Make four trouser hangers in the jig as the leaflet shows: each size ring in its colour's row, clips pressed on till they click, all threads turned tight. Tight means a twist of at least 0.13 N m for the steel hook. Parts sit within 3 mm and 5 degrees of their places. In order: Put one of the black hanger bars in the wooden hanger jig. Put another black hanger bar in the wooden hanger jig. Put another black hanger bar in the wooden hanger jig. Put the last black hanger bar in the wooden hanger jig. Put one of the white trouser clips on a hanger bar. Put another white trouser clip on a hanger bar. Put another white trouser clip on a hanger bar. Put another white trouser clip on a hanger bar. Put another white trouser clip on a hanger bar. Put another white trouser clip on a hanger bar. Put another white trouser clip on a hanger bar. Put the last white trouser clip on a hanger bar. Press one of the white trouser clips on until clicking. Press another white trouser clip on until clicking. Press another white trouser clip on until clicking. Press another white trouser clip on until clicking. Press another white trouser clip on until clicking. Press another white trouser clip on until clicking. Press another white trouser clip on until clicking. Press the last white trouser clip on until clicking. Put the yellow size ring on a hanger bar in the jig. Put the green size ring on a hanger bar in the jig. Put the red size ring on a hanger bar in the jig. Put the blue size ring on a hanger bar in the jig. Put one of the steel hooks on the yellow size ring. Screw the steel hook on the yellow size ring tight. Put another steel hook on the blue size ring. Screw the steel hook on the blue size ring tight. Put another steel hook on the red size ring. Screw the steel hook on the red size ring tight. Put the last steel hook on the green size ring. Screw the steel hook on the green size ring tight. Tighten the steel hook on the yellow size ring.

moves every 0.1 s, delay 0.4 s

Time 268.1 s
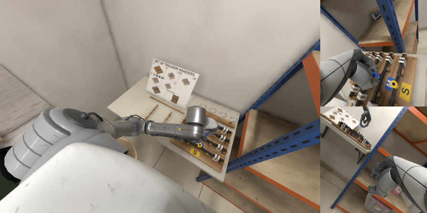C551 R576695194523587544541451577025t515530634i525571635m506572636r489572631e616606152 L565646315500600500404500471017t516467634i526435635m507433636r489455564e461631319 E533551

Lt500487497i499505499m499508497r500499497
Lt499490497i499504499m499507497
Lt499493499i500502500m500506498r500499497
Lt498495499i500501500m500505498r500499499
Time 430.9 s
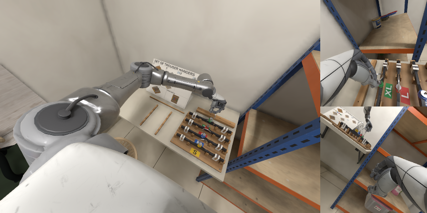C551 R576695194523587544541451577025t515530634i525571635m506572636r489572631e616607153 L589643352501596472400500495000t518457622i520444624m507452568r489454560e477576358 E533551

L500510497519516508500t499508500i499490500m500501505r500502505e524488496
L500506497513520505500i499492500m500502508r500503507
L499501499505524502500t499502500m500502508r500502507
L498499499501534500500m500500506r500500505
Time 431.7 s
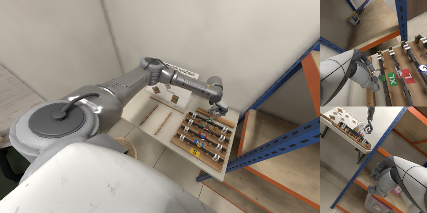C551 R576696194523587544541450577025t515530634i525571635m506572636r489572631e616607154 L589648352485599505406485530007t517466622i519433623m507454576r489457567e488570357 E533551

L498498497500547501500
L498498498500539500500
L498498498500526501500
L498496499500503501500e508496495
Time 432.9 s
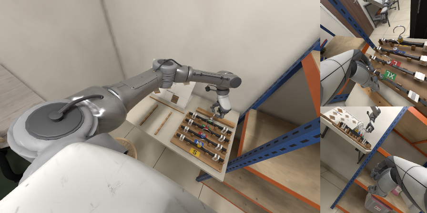C551 R576695194523587544541451577025t515530634i525571635m506572636r489572631e616607153 L589645352491599514450484585007t517466622i519433623m507453580r489457571e501569351 E533551

L498499500500447499500
L498499501500445499500
L498499500501442499500
L498499500501439499500
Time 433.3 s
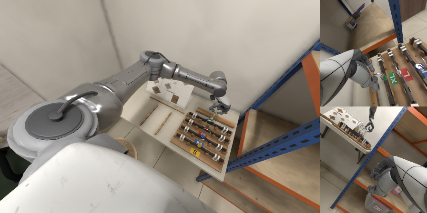C551 R576695194523587544541450576025t515530634i525571635m506572636r489572631e616607153 L589642352484599504405483525007t517466622i519433623m507453580r489457571e488565358 E533551

L498499499501439499500
L498500499502439500500
L498501499502439501500e537519474
L497505499501442501500
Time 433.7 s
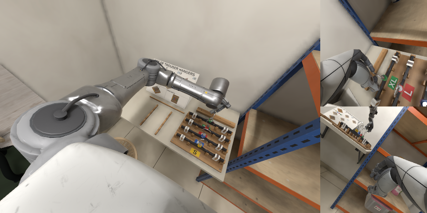C551 R576695194523587544541451577025t515530634i525571635m506572636r489572631e616606153 L588641351486599491416484449007t517466622i519433623m507453580r489457571e486573357 E533551

L497513499501453501500
L498519499501469501500
L498513499501496500500
L498504500501521500500
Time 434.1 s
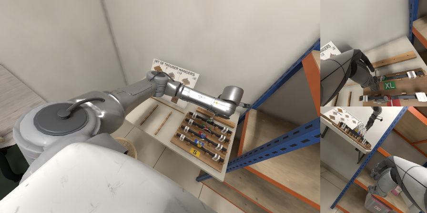C551 R576695194523587544541451577025t515530634i525571635m506572636r489572631e616606153 L588642351499599484488484402007t517466622i519433623m507453580r489457571e497584348 E533551

L498500501501542500500
L499499501500554500500
L500498501500560500500e468481525
L500498501500561499500
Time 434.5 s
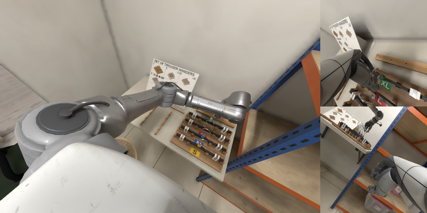C551 R576695194523587544541451577025t515530634i525571635m506572636r489572631e615607154 L588648351505599485530485406007t517466622i519433623m507453580r489457571e504590341 E533551

L500498500499561499500e475477520
L500499499499560499500
L500498499499558499500
L500498499499556499500
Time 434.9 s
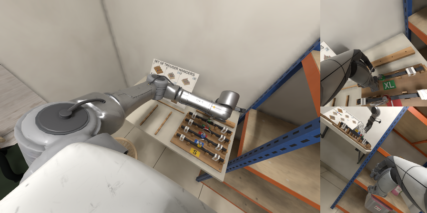C551 R576695194523587544541450577025t515530634i525571635m506572636r489572631e616607153 L588648351493599487460485410007t517466622i519433623m507453580r489457571e493585350 E533551

L500497500499553499500
L500497500499550499500i499500501
L500498499499550500500
L500498498499551500500
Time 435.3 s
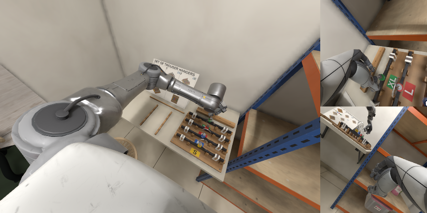C551 R576695194523587544541450577025t515530634i525571635m506572636r489572631e616607153 L589648351484599497405484473007t517466622i519433623m507453580r489457571e486575356 E533551

L500497497499553500500
L499498497499556500500i500500499
L498498496499557501500
L498498496499547501500i500501499e545498471
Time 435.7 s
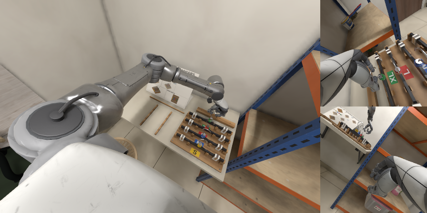C551 R576695194523587544541450577025t515530634i525571635m506572636r489572631e616607153 L589648352486599508413484546007t517466622i518433624m507453580r489457571e492567356 E533551

L498498496499534501500
L498498498500518501500
hold
hold
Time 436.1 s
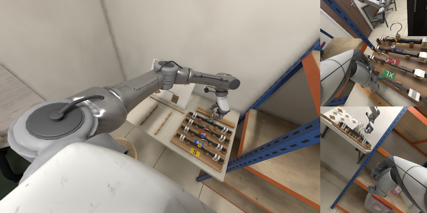C551 R576695194523587544541451577025t515530634i525571635m506572636r489572631e616607153 L589648352497599515473484595007t517466622i518433624m507453580r489457571e507571347 E533551

hold
L499495499500488500500t500499499
L499492500500473500500
L498489501500458500500
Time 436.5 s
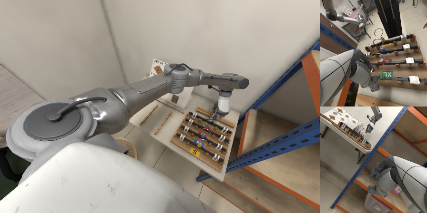C551 R576695194523587544541450577025t515530634i525571635m506572636r489572631e616607153 L589648351501599515504485599007t517466622i518433624m507453580r489457571e515570342 E533551

L498486502500447499500e457488529
L498487501500444499500
L498489500500445499500t500500501
L499493499500448499500
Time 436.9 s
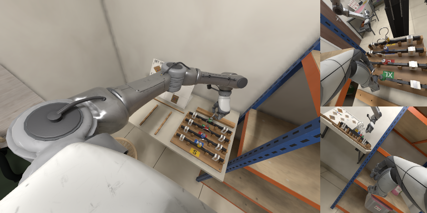C551 R576695194523587544541451576025t515530634i525571635m506572636r489572631e615607153 L589647351497599515485485598006t517465622i518433624m507453580r489457571e510569346 E533551

L499497499499450498500e475504509
L498499500500451498500e476523504
L497500501500448498500
L497499501500445499500
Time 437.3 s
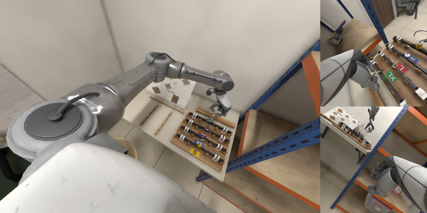C551 R576695194523587544541450577025t515530634i525571635m506572636r489572631e616607153 L589643352486599510420483558006t517465622i518433624m507453580r489457571e494563356 E533551

L498499500501443499500
L498499500501441500500
L498499499501439500500
L498500499501439500500e531519480
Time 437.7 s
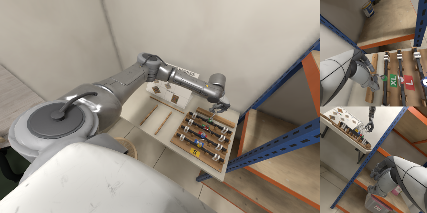C551 R576695194523587544541451577025t515530634i525571635m506572636r489572631e616607153 L588641352484599498402484489006t517465622i518433624m507453580r489457571e485568358 E533551

L498502499501439500500
L497505499501441501500
L497513498501452502500
L497518498501467502500
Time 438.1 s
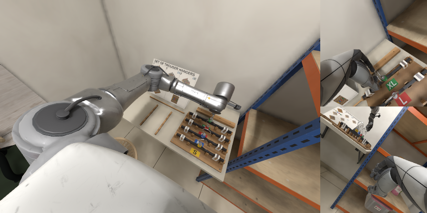C551 R576695194523587544541451577025t515530634i525571635m506572636r489572631e616606153 L588641351492599486445484418006t517465622i518433624m507453580r489457571e490579354 E533551

L497514499501493501500
L498505500501519500500
L499500501501541500500
L499499501500554500500
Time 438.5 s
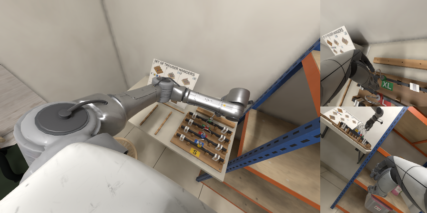C551 R576695194523587544541451577025t515530634i525571635m506572636r489572631e616607153 L588644351504599485522484404006t517465622i518433624m507453580r489457571e503588343 E533551

L499499501500559500500t500501500e468481525
L500498501500561499500
L500498500499561499500
L499499499499561500500e482474517
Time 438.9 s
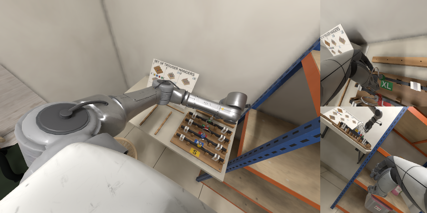C551 R576695194523587544541450577025t515530634i525571635m506572636r489572631e616607154 L588648351500599485504485401006t517465622i518433624m507453580r489457571e500589344 E533551

L499498499499559499500
L500498500499556499500
L500498500499553499500
L500497499499551499500
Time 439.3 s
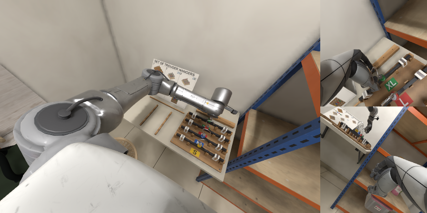C551 R576696194523587544541450577025t515530634i525571635m506572636r489572631e616607153 L588649351488599491426485434007t517466622i518433624m507453580r489457571e488581353 E533551

L500497499499549500500
L500497498499551500500
L500497497499553500500i500499500
L499498497499556500500t500500499
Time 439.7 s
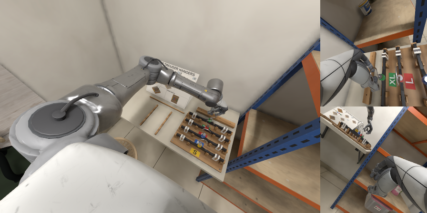C551 R576695194523587544541450577025t515530634i525571635m506572636r489572631e616607153 L589649351484599503402484510007t517466622i518433624m507453580r489457571e488569357 E533551

L498498497499558500500
L498498496499549501500i500501500
L499497496499533501500
L499495498500507501500t500497499i500504498e512496492
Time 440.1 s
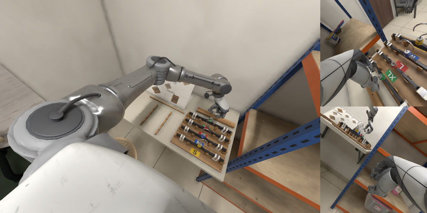C551 R576695194523587544541451577025t515530634i525571635m506572636r489572631e616607153 L589648352490599513435484574007t517466622i518433624m507453580r489457571e498569353 E533551

L498492500500482501500t501491498i502509496m500500497r500500497e489494509
L497489501500460500500t501487496i502513494e469493524
L498487501500447499500t499503502i499496502m499500501r500500501e458490529
L498487501500444499500i498491504e459485526
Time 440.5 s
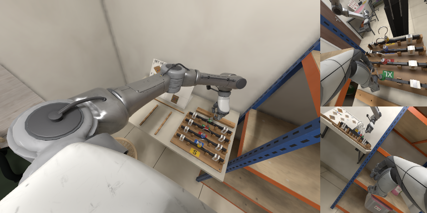C551 R576695194523587544541451577025t515530634i525571635m506572636r489572631e616607153 L589648351500599515496485599007t517466622i518433624m507453580r489457571e512571343 E533551

L499488500499446499500i498489505
L499492499499448499500t499503500i499496501m500500501
L499497499500450499500i500500499e476503509
L498499499500451499500i500502499e478525503
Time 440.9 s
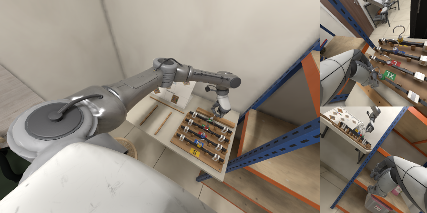C551 R576695194523587544541451577025t515530634i525571635m506572636r489572631e616607153 L589645352491599514450484585000t519458620i520441620m507453577r489457569e501567352 E533551

L497500500500448498500
L497499501501445499500i500501500
L498499500501443499500
L499499500501441499500
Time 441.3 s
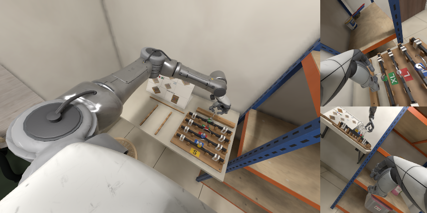C551 R576695194523587544541450577025t515530634i525571635m506572636r489572631e616607153 L589641352484599504405483526008t517466622i518432624m507453580r489457571e489562358 E533551

L499499499501439500500e524520484
L498500499501439501500
L498501499502439501500
L497504499501441501500e537519472
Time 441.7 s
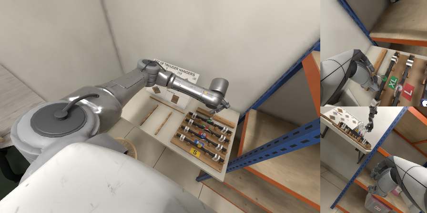C551 R576695194523587544541451577025t515530634i525571635m506572636r489572631e616607153 L588642351486599491415484450007t517466622i518432624m507453580r489457571e486575356 E533551

L497512498501452501500e532519472
L497519499501467501500e523521474
L498515499501493501500e507513488
L499505500501519501500e492500505
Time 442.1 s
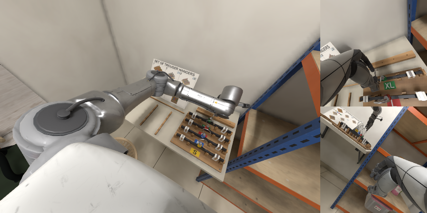C551 R576695194523587544541451577025t515530634i525571635m506572636r489572631e616607153 L588642351499599484486484402007t517466622i518432624m507453580r489457571e496584349 E533551

L498499501501541500500e478490520
L498498501500554500500
L499499500500559500500e468480526
L500499500500561499500
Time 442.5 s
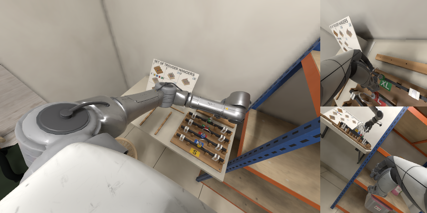C551 R576695194523587544541451577025t515530634i525571635m506572636r489572631e615607154 L588648351505599485531485406007t517466622i518433624m507453580r489457571e504591340 E533551

L500498500499561499500t500499500
L499498500499560500500
L500498500499559499500e492471513
L500498500499557499500
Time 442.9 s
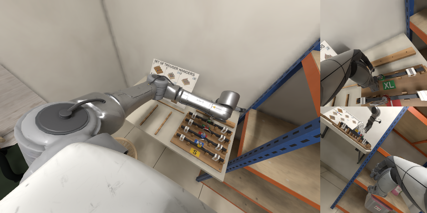C551 R576695194523587544541450577025t515530634i525571635m506572636r489572631e616607153 L588648351493599487462485409007t517466622i518432624m507453580r489457571e493585350 E533551

L500497500499553499500i500501500
L500497499499550499500
L500498499499550499500
L500498498499551500500
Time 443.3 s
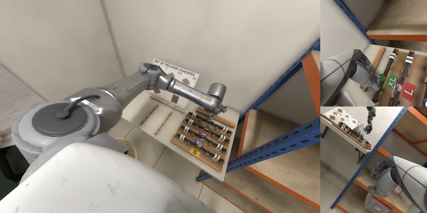C551 R576695194523587544541450577025t515530634i525571635m506572636r489572631e616607153 L588649351484599496405484472007t517465622i518432624m507453580r489457571e486575356 E533551

L499497497499553500500
L499498497499557500500i500502499
L499498497499557501500
L499498496499548501500t500500501
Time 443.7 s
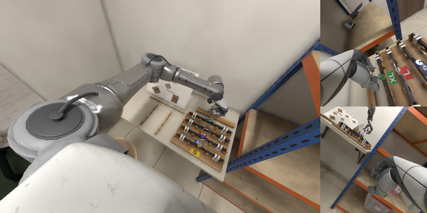C551 R576695194523587544541450577025t515530634i525571635m506572636r489572631e616607153 L589648352486599508412484544006t517465622i518433624m507453580r489457571e491567357 E533551

L498497496500536501500e536497475
L497498497500520501500i500501500
Li500499500
L498499499500501500500t500500499
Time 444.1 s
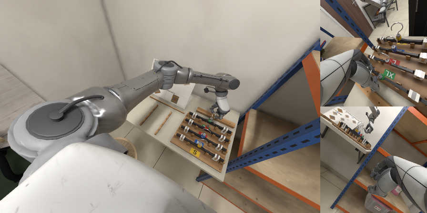C551 R576695194523587544541451577025t515530634i525571635m506572636r489572631e616607153 L589648352496599515471485594006t517465622i518433624m507453580r489457571e507570348 E533551

hold
L499498499
hold
hold
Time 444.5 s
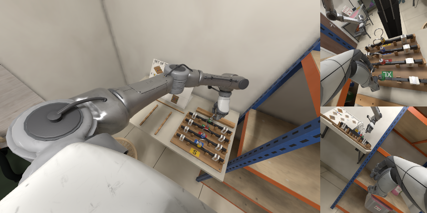C551 R576695194523587544541450576025t515530634i525571635m506572636r489572631e616607154 L589649351500599515503485599006t517466623i518434624m507453580r489457571e515570342 E533551

hold
hold
hold
L499495499500488500500
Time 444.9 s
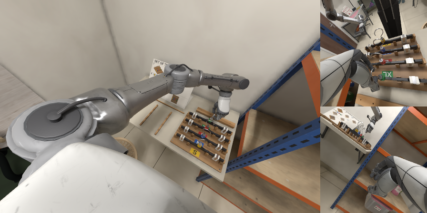C551 R576695194523587544541451577025t515530634i525571635m506572636r489572631e616607153 L589648351500599515503485599007t517466622i518433623m507453580r489457571e515570342 E533551

L499492499500474500500t500499499
L499489501500458500500e465492525
L498487502500447499500t500499500
L498487501500444499500
L498489500500445499500
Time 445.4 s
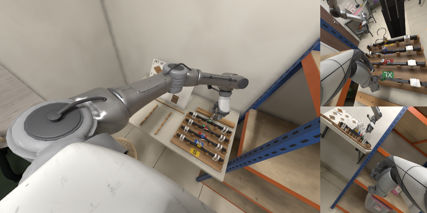C551 R576695194523587544541451576025t515530634i525571635m506572636r489572631e615607153 L589647351498599515491485598007t517466622i518433623m507453580r489457571e513570343 E533551

L498493500500448499500e473482515
L498497500499451498500e476503509
L498499500500451498500t500501500e478525503
L497500501500448499500
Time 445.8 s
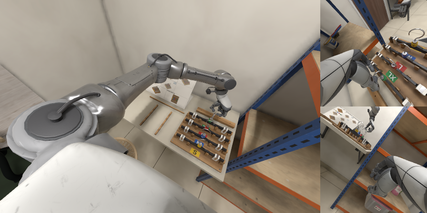C551 R576695194523587544541450577025t515530634i525571635m506572636r489572631e616607153 L589642351487599511427483566006t517465622i518433623m507453580r489457571e497565354 E533551

L497500501501445499500
L498500500501443499500
L498500500501441499500
L498500499501439500500e525523483
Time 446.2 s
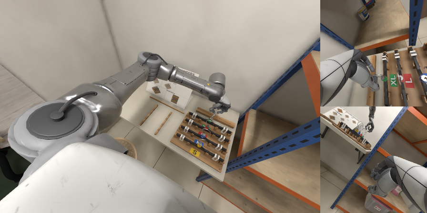C551 R576696194523587544541450577025t515530634i525571635m506572636r489572631e616607153 L589641351484599500401484499006t517465622i518433623m507453580r489457571e486566359 E533551

L498500499501439501500
L498501499501439501500e536518476
L497505499501441501500
L497513499502452501500
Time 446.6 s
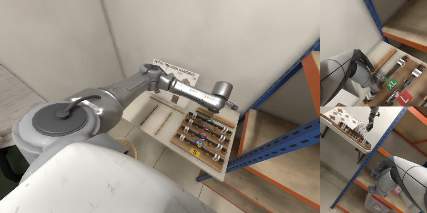C551 R576695194523587544541451577025t515530634i525571635m506572636r489572631e616607153 L588642351491599487436484425007t517466622i518433623m507453580r489457571e487577355 E533551

L497519498502467502500
L497514499501493501500
L498505500500519500500
L499500501500541500500
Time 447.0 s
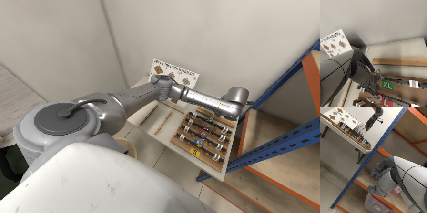C551 R576695194523587544541451577025t515530634i525571635m506572636r489572631e616607153 L589643351504599484515484403007t517466622i518433623m507453580r489457571e500585346 E533551

L499499501500554500500
L499498501500560500500e468482525
L500498500500561500500
L500499500500561499500i500501500e475476520
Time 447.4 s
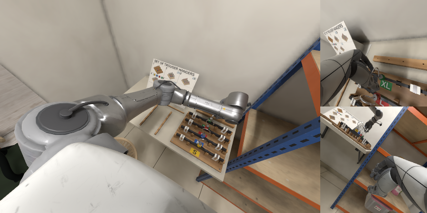C551 R576695194523587544541450577025t515530634i525571635m506572636r489572631e616607154 L588648351502599485514485402007t517466622i518433623m507453580r489457571e502590342 E533551

L500499499499560499500t500499500
L499498500499558499500
L500498500499556499500
L500498500499553499500
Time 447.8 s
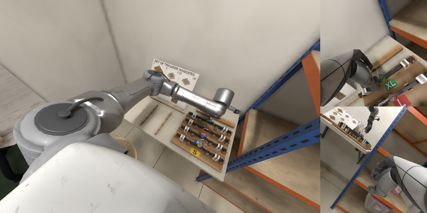C551 R576695194523587544541450577025t515530634i525571635m506572636r489572631e616607153 L589648351489599489434484427007t517466622i518433624m507453580r489457571e491583352 E533551

L500498499499551499500
L500498498499550500500
L500498498499551500500
L500498497499553500500
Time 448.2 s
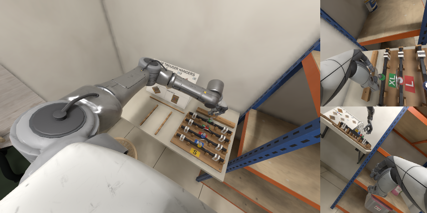C551 R576695194523587544541450577025t515530634i525571635m506572636r489572631e616607153 L589648351484599501401484501006t517465622i518433624m507453580r489457571e486572357 E533551

L499498497499556500500
L499498496499557501500
L499498496499549501500
L499497496499534501500e534496475
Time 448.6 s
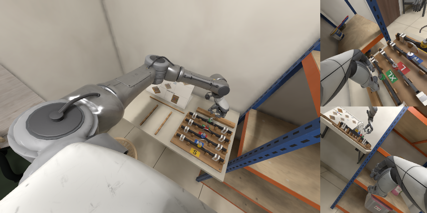C551 R576695194523587544541450577025t515530634i525571635m506572636r489572631e616607153 L589648352489599511428484567006t517465622i518433624m507453580r489457571e494568355 E533551

L498495498500507501500
L498492500500481501500
L497489501500460500500t500501500
L498487501500447499500e457490529
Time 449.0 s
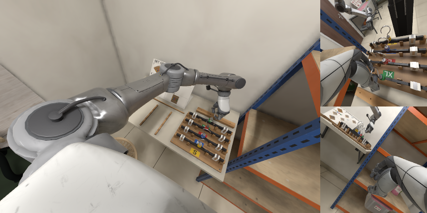C551 R576695194523587544541451577025t515530634i525571635m506572636r489572631e616607153 L589648351499599515492485599006t517465622i518433624m507453580r489457571e510571345 E533551

L498488501500444499500e459484526
L499489500500446499500t500499500
L499493499500448499500t500499500
L499496499499450499500e476505508
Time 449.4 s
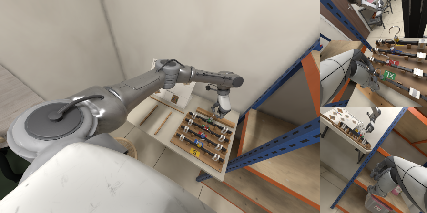C551 R576695194523587544541451577025t515530634i525571635m506572636r489572631e616607153 L589645351493599514459484590007t517466622i518433624m507453580r489457571e506569349 E533551

L497499499499451499500e478525503
L497500501500448499500
L497500501501446499500
L498499500502443499500
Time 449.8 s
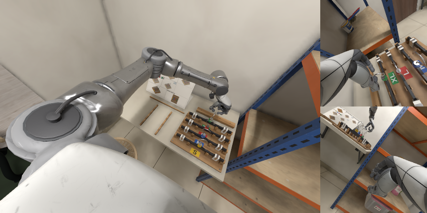C551 R576695194523587544541450576025t515530634i525571635m506572636r489572631e616607153 L589641352484599506407483534006t517465622i518433624m507453580r489457571e492561358 E533551

L498500499502440499500
L499500499501439500500e524523483
L498500500501439500500
L498501499501439501500e536517476
